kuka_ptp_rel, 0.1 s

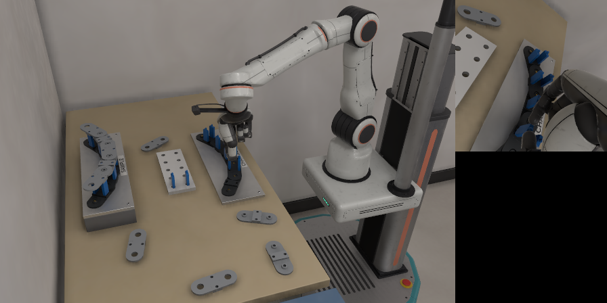R joints -14 4 105 -55 103 84, 502 34 66, -4 19 -98, -15 -97 -19, 4, tips 25 48 155, 26 84 156, 9 64 90, -15 61 79, -31 60 72. Torso joints 354. Base. Camera 809 1116 828, -22 -81 -55, -96 27 0

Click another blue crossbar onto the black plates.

PTP_REL {A1 0.12, A2 0.22, A3 0.01, A4 0.22, A5 -0.12, A6 0.11}
GRIP(0.0)
SET_thumb({thumb_x 0.0, thumb_y -1.5, thumb_z 0.5})
SET_index({index_x 0.0, index_y 1.5, index_z 0.5})
